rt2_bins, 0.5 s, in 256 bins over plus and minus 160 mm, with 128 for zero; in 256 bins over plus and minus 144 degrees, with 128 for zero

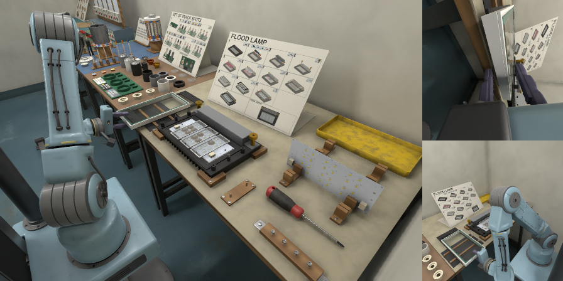R 302 335 7, 97 0 -26, 26 0 97, 36. Base. Camera 99 -479 499, 48 63 -61, 78 -63 -3

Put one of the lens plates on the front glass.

0 112 128 129 128 128 128 127 128 128 128
